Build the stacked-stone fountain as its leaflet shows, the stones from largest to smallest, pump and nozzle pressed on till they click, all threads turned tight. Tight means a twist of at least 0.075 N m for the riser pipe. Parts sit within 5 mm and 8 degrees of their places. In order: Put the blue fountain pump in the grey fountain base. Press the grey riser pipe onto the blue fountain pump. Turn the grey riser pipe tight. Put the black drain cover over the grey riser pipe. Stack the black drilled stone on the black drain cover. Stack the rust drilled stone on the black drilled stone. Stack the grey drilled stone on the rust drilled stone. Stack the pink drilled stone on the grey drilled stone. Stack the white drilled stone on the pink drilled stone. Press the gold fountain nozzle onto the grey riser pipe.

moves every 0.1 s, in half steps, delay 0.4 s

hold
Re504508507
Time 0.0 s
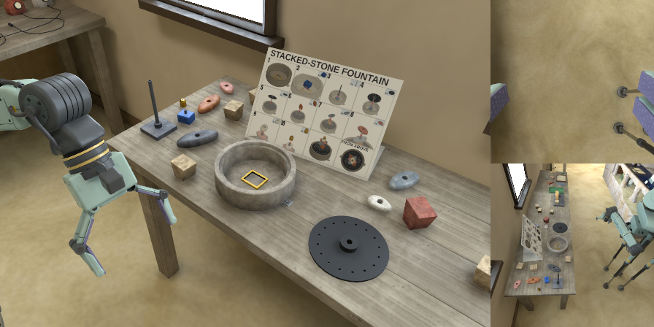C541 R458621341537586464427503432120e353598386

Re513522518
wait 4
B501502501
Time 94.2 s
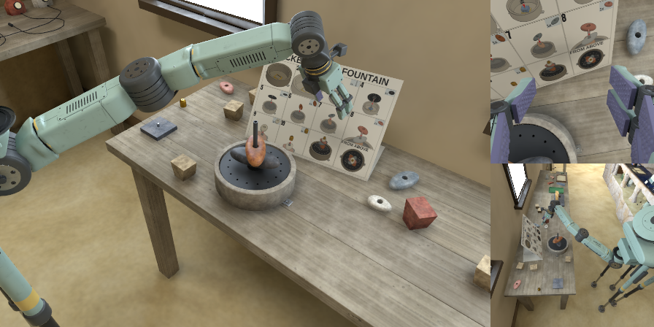C541 R560630458538587533565500424075e450605437

B530458500
B529459500
B528461501
B526463501
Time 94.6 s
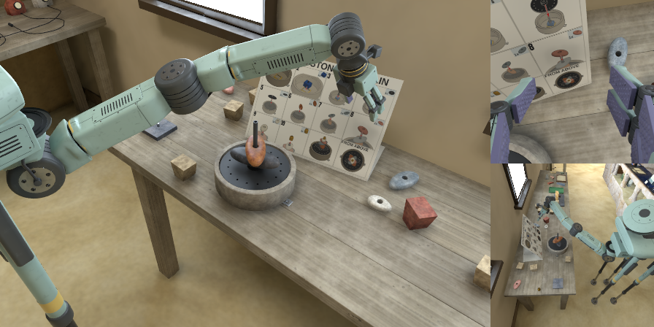C541 R580630456538587533565500424075e471605435

B523467500
B521471500
B518475500
B514479500
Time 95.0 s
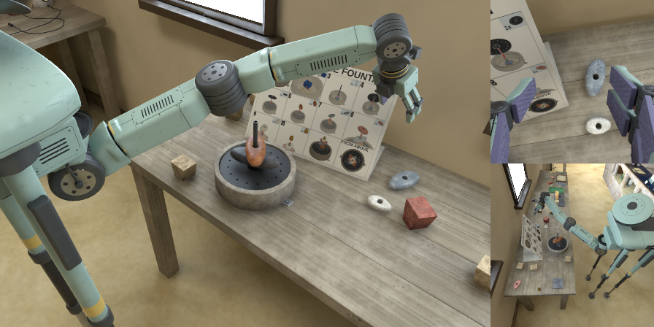C541 R604630455538587533565500424075e492605434

B510485500
B506492500
hold
hold
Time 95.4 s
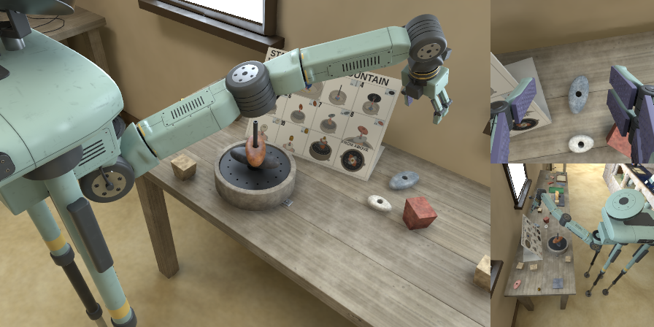C541 R616630454538587533565500424075e506605432

hold
hold
hold
hold
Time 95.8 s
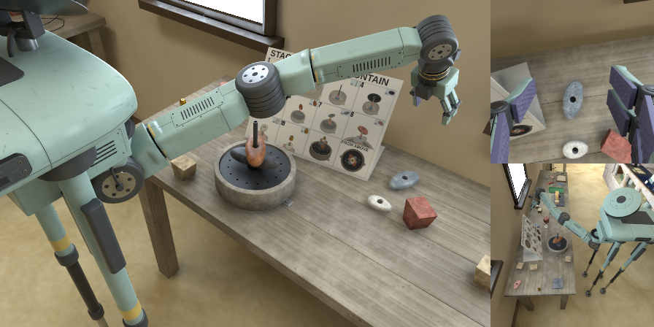C541 R618630454538587533565500424075e509605432

hold
hold
Re497488497
Re494480494
Re494480494
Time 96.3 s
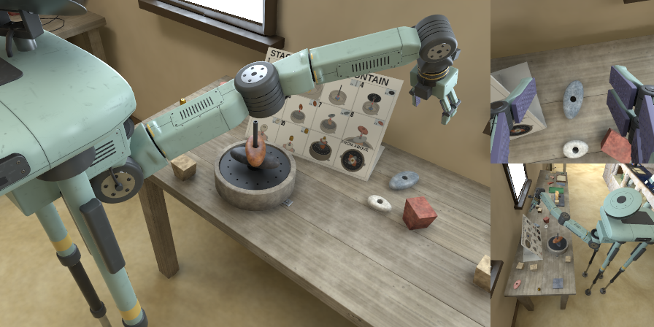C541 R618630453538587533565500424075e509605432

Re496482493
Re494482492
hold
Re496484490
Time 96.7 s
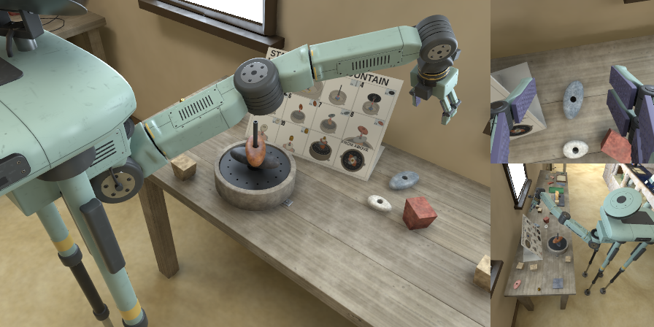C541 R618630453538587533565500424075e508602431

hold
Re497486489
hold
hold
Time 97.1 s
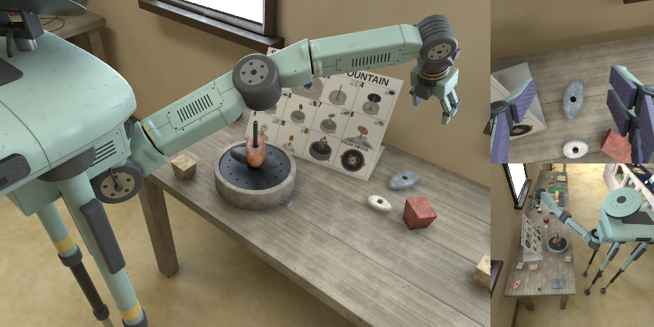C541 R618630453538587533565500424075e507598429

hold
R497522500500502500500
R494548497500506500500e482496547
R491572497499510501500e480512564
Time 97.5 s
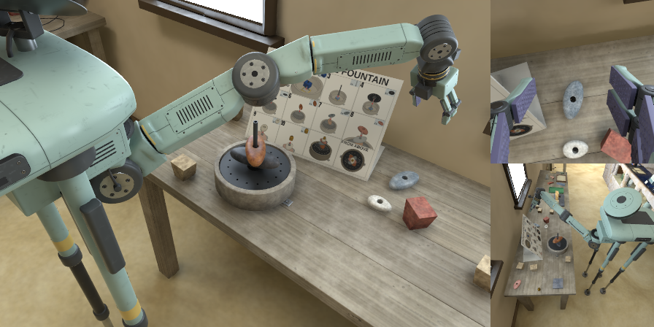C541 R618630453538587533565500424075e507597428

R489588494499512501500e481526571
R489596494499512501500
R489596494497512503500
R486598495497514503500
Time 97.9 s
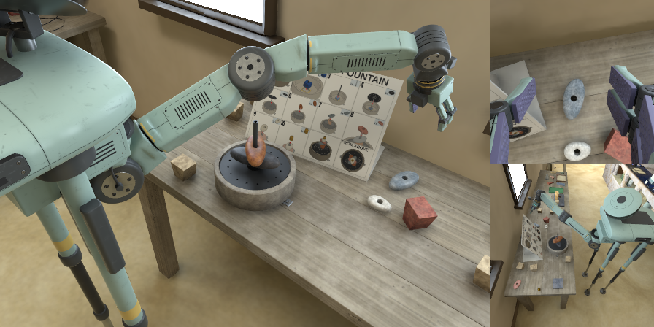C541 R617639453539587531562500422075e503597436

R487592496499512501500
R490572496499510501500
R493550496499506501500
R496524499
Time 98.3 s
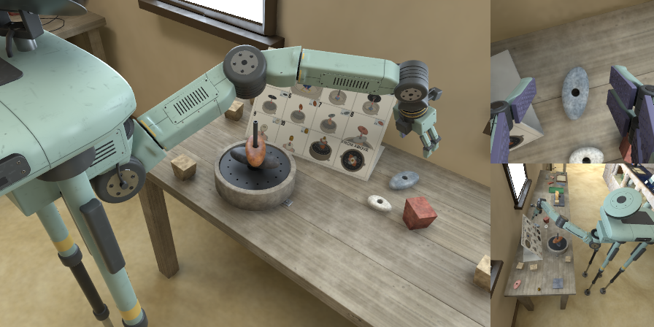C541 R614663452540588526553501415075e500603447

hold
hold
hold
R500500500500502500500
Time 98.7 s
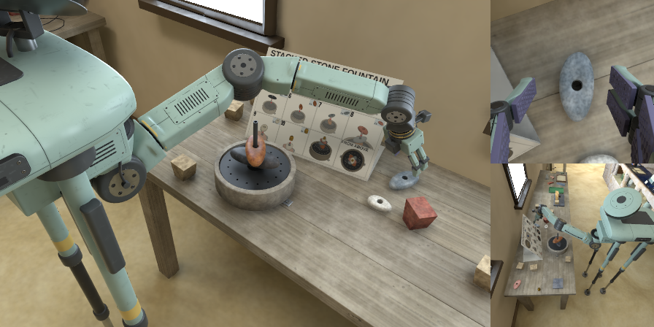C541 R613672451541588524550500413075e499606451

hold
Re501490493
Re503476483
R501498499e503468475
Re503466472
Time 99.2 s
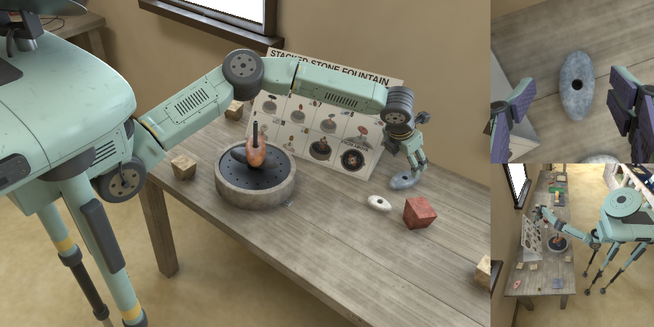C541 R613672451541588524549500413075e499606451

Re504468470
Re504470470
Re504474470
hold
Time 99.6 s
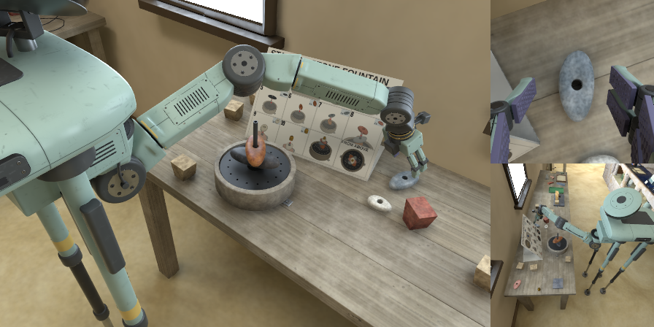C541 R613672451541588524549500413075e500600446

hold
hold
R510518498500502500500
R518538496500506500500e516542510
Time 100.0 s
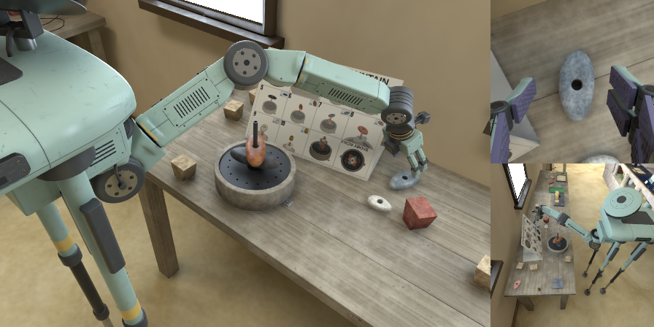C541 R613672451541588524549500413075e500595441

R514554497e513552521
R506558503e507548524
R503548500e504542521
R501534499e502530516
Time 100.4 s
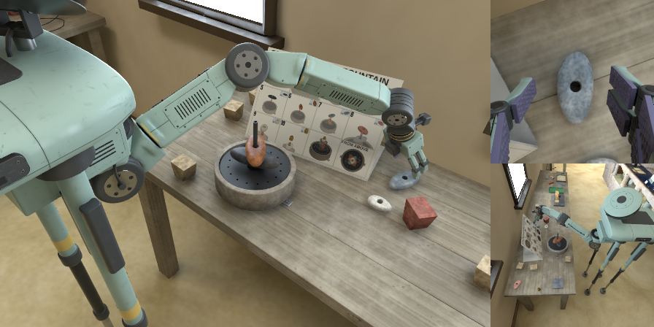C541 R615676450541588523547500412075e502600442

R500518500e499516510
hold
hold
R500500500500500500460
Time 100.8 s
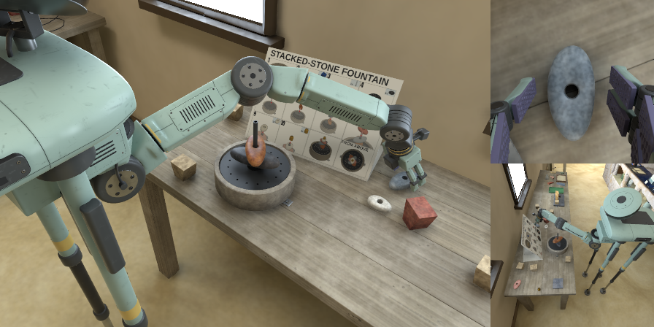C541 R616687451541588523547500412075e503609446

R500502500500500500460
R500502500500500500460
R500500500500500500460
R500500500500500500460
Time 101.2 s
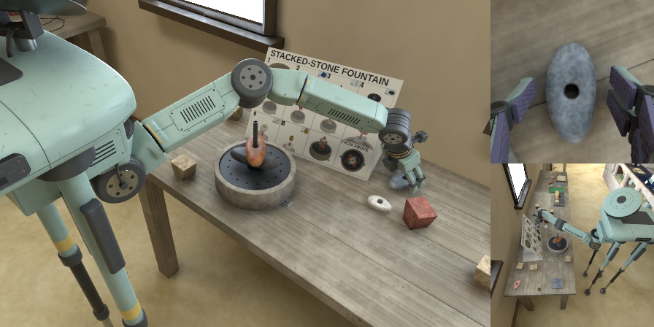C541 R616687451541588523547500412072e503609446

R500500500500500500460
R500500500500500500490
R500500500500500500490
R500500500500500500490
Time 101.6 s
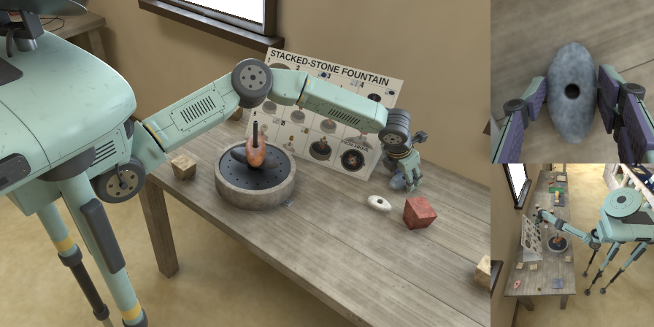C541 R615687451541588523547500412053e503610447

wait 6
R497500500
hold
hold
hold
R500478500
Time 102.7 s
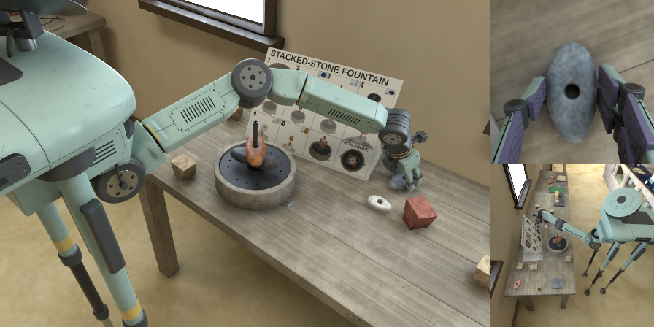C541 R615687451541588523547500412053e503609447

R499452501e490494513
R490424502e479488524
R475412503e468476533
R449420501499502501500e450470549
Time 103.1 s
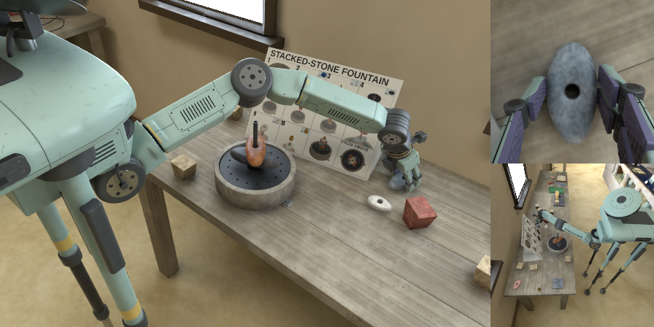C541 R615684450541588523547500412053e503609447

R425434499e433476566
R412448501500502500500e426488573
R409452501e427504572
R409456501499502501500e430518566
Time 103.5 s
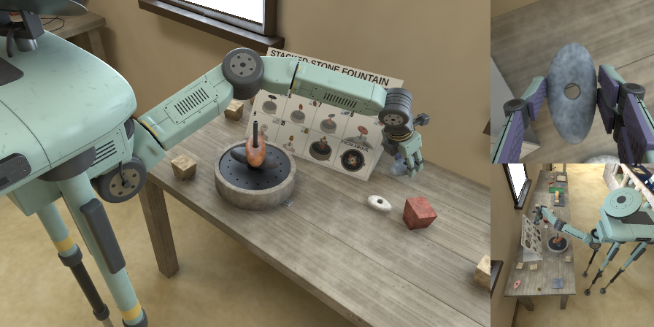C541 R609669451541588522547500412053e495604454

R407456501e430514557
R405458502e430508549
R407458501e433504540
R405458500500502503500e425492533
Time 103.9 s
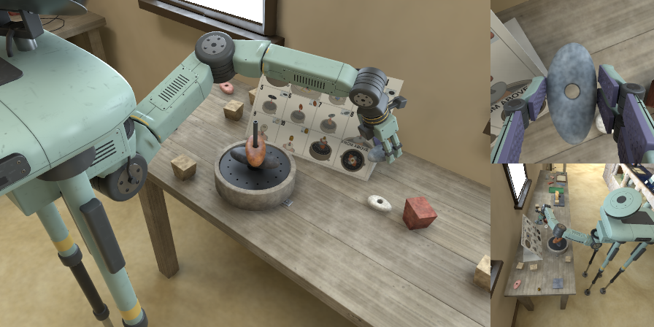C541 R590658451542588522545500411053e479604470

R405456500e425488528
R405456500499502501500e431506528
R405456500e428512528
R408460502e429500518
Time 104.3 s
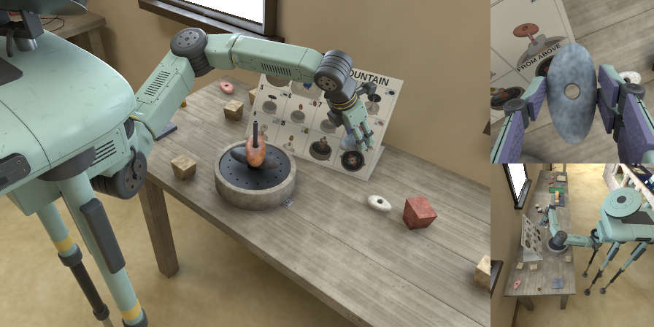C541 R569649451543588521545500411053e463604479

R407458501500502503500
R405456500
R407456501
R405458500
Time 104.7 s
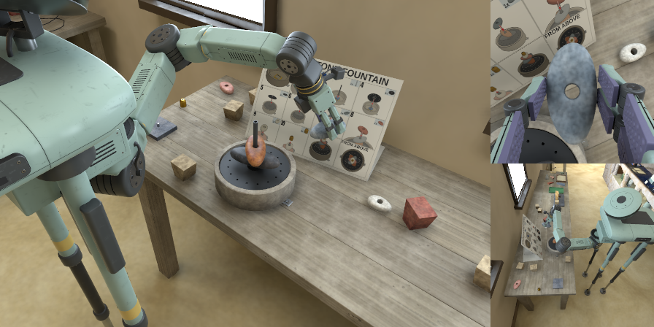C541 R549639452543588521544500410053e447604485

R405464500499502501500
R402478500
R405494500499502501500e412514495
R428508499
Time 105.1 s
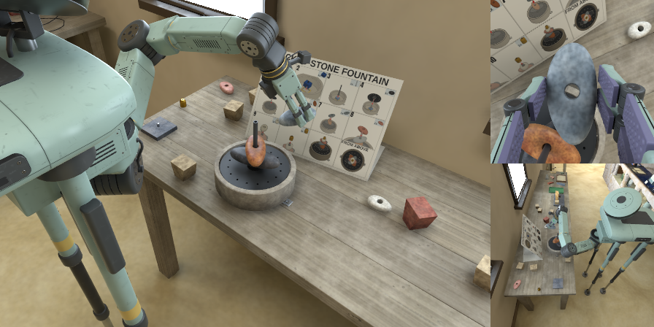C541 R526628452543588520543500410053e430603486

R453516499
R477514500
hold
hold
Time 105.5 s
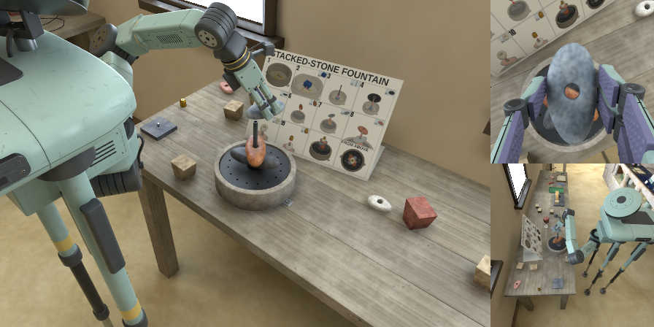C541 R509627452544588520542500409053e412606485

hold
R501510493501500501500
R503522489
R503528491
R500532497
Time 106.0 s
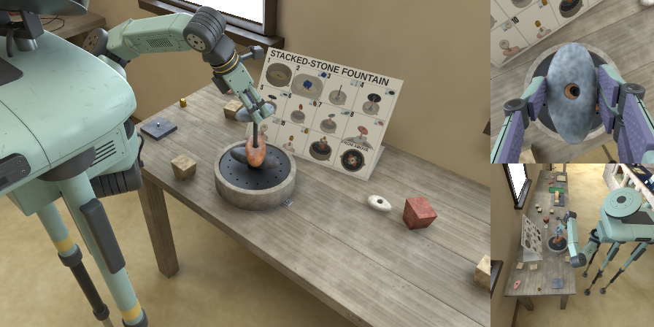C541 R506629452543588519542500409053e409608485

R499546501
R499560501
R500564500
R499558499
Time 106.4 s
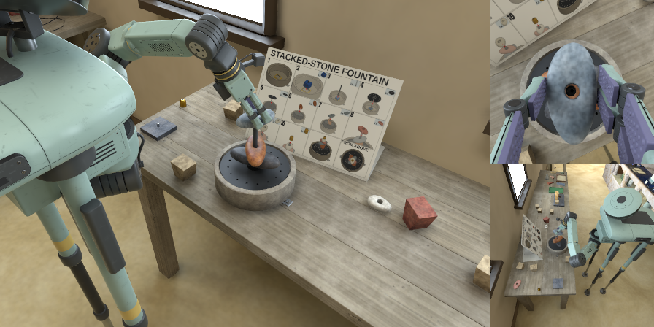C541 R507634450542588520542501409053e409609485

R499544499
R497528500
R500512500
hold
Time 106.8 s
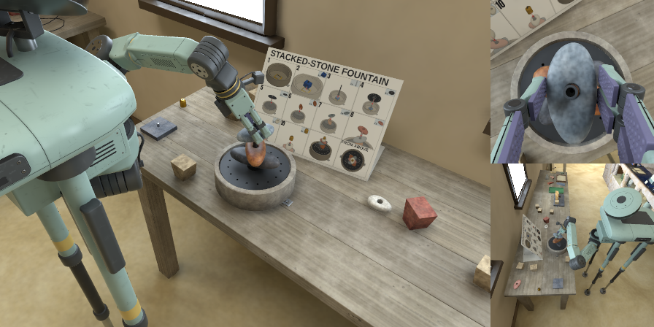C541 R507647450542588520542501409053e408615487

R500500500
hold
R500502500500500500522
hold
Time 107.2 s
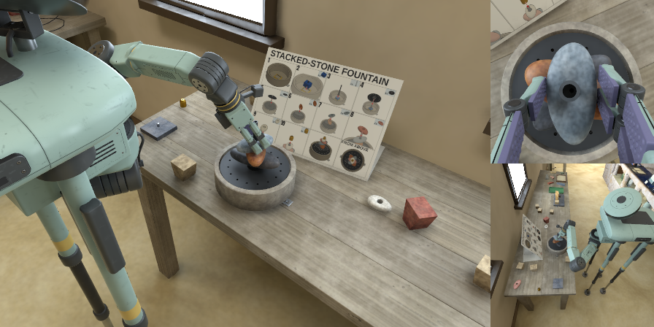C541 R507652450543588520542500409053e407617487

hold
hold
hold
hold
hold
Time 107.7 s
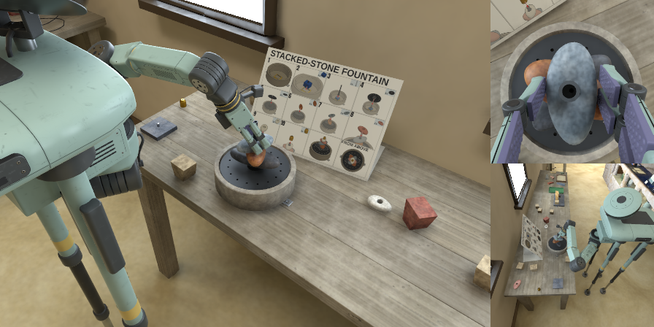C541 R507652450543588520542500409061e407617487

hold
R500476500500500500534
R500450500
R500424500
R499410507e510464493
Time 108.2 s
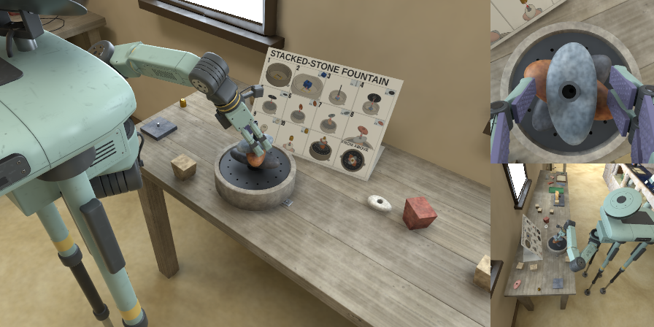C541 R507652450543588520542500409075e407617487

R493420535e494486494
R487446568499498501500
R480478589
R476502599
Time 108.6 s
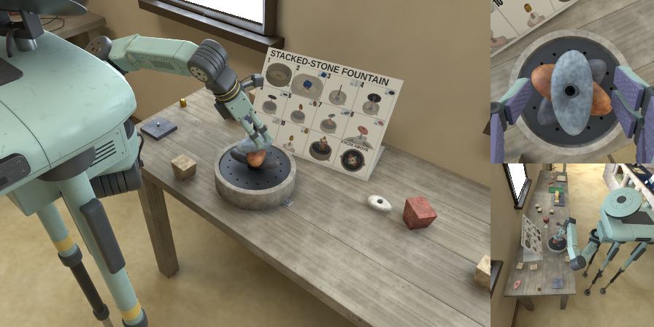C541 R507640451543588520542500409091e408610486

R476522602500498500500
R477532601501496501500
R478536596
R478538596
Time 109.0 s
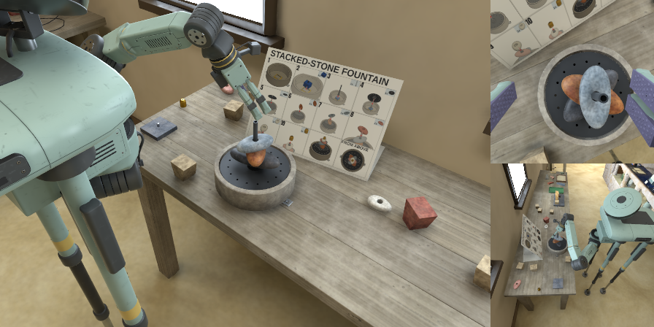C541 R503630466542589519542500409109e401616485

R477538595501498499500
R477538598500496500500
R478536596
R478538596
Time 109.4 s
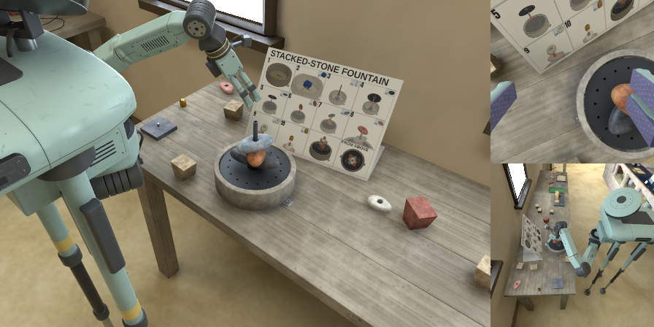C541 R498637487541589520543500410109e393626484

R477538595503496500500
R477538595e499530499
R478538596
R478538599500498500500
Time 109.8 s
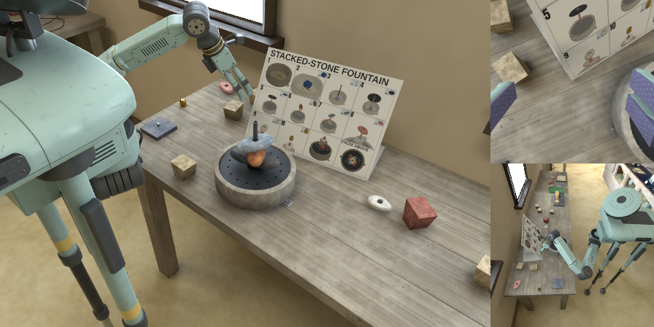C541 R493645509541589520544499410109e389634482

R477538598501496501500
R478536594
R480536595
R480536595501498499500
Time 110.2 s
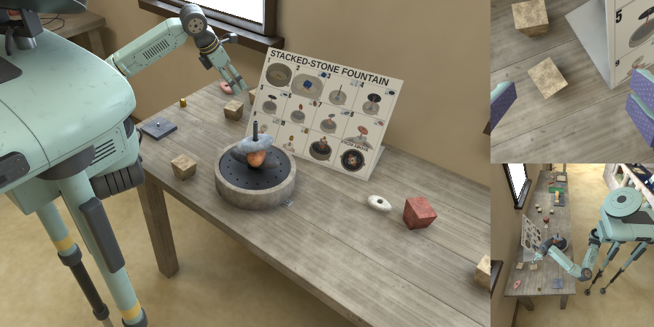C541 R488654530541589521546500411109e390639483

R480536598501496499500
R480536598501496501500
R481534594
R481532588503498500500
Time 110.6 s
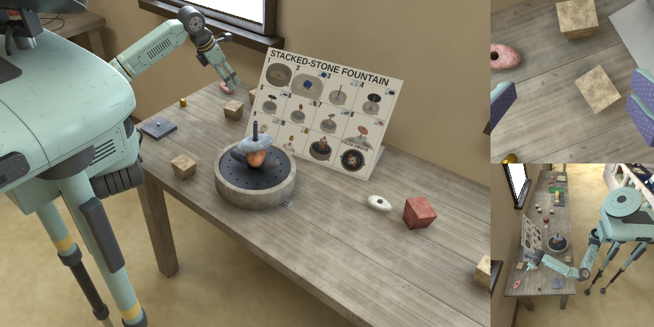C541 R483663553540589521547500412109e395641485

R485526569503496500500
R491518550
R497506525
R500500508
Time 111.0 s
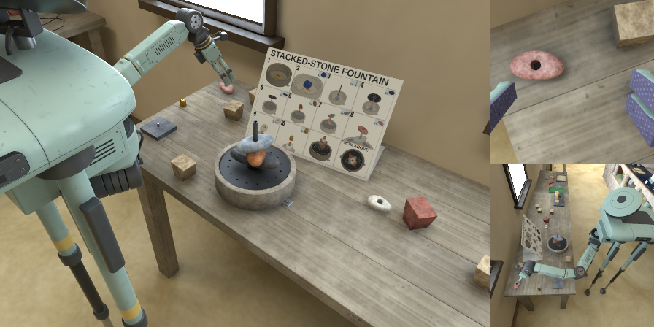C541 R478670571539590521548499412109e405640488

hold
hold
hold
hold
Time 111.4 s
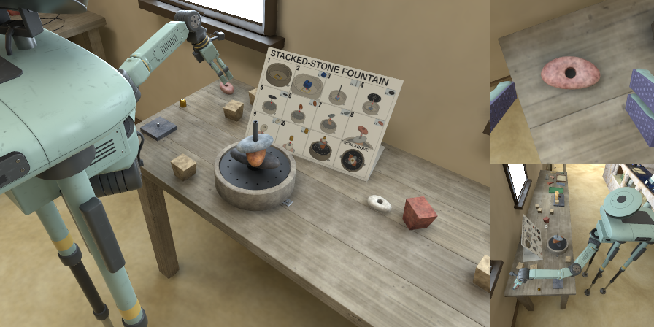C541 R476673580539589522549500413109e410639489

R516514510500504500500
R530530518501506499500
R527550515
R513560510500502500500
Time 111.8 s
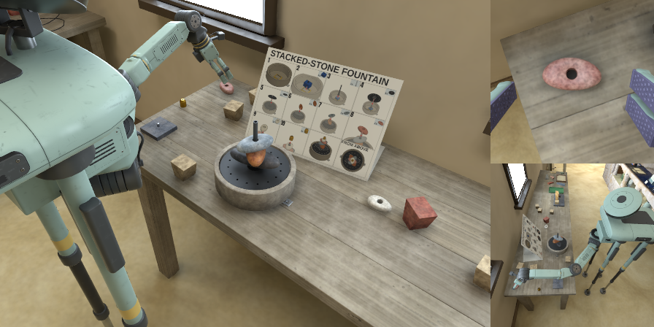C541 R476673581539589523549500413109e410639489

R504554504
R503540500
R500520500
hold
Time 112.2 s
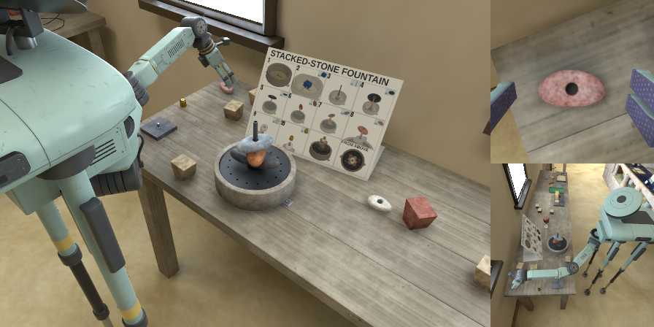C541 R481683583540589521547500412109e416642490

hold
R500500500500500500460
R500500500500500500460
R500500500500500500460
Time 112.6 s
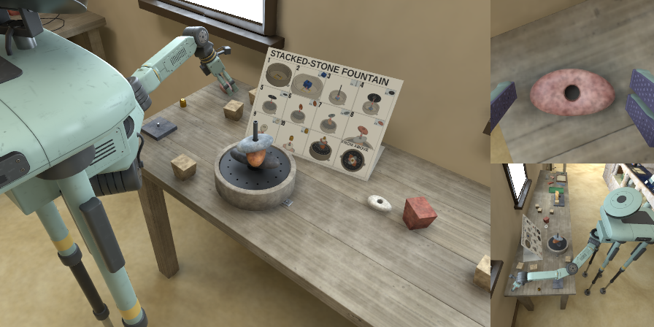C541 R481688584540589521547500411109e416645490

R500500500500500500460
R500500500500500500460
R500500500500500500460
R500500500500500500490
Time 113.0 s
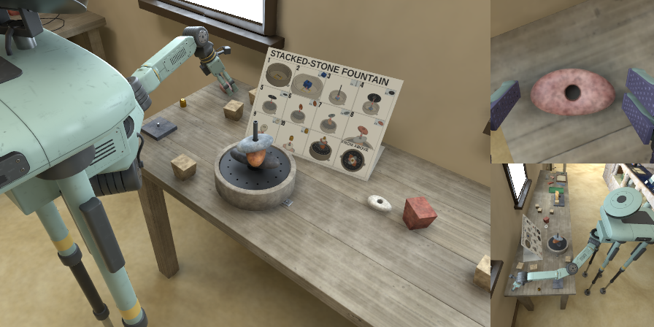C541 R481688584540589521547500411095e416645490

R500500500500500500490
R500500500500500500490
hold
hold
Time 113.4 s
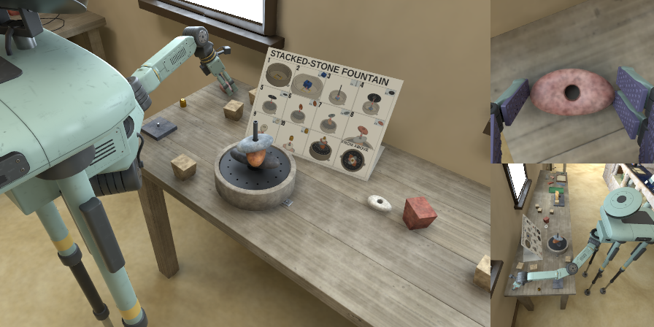C541 R481688584540589521547500411087e416645490

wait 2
R490480487
R480460472
R474438455e438498487
R477428438500500500500
R491432421500498500500
R507442409499496499500
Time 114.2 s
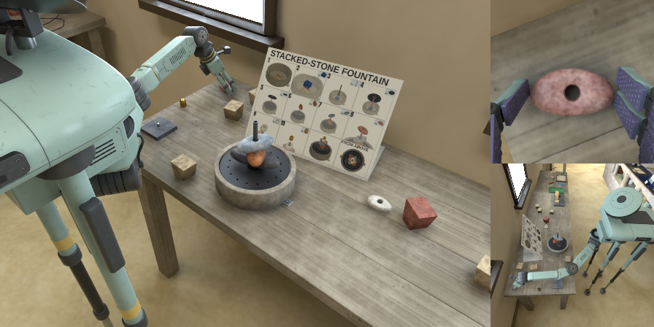C541 R479684581540589522547501412087e411644489

R516450404497496500500
R517452402497496500500
R520452399497496500500
R520454402497496500500
